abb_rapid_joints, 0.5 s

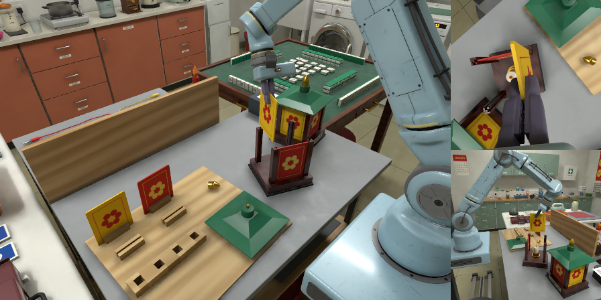R joints -2 32 -12 96 -17 100 -22, 492 -20 292, -46 21 -86, 42 91 0, 2. Torso joints 583. Base. Camera 32 543 665, 60 -53 -60, -67 -74 -2
MoveAbsJ [-1.8,31.5,-12.2,96.0,-17.2,100.0,-21.6], vmax, fine, tool0;
g_MoveTo 1.6;
Set_torso [583.1];
Set_base [0.0,0.0,0.0];

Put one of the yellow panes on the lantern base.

MoveAbsJ [-1.4,32.1,-12.4,96.4,-16.7,98.9,-22.2], vmax, fine, tool0;
g_MoveTo 0.0;
Set_base [0.0,-0.1,0.0];
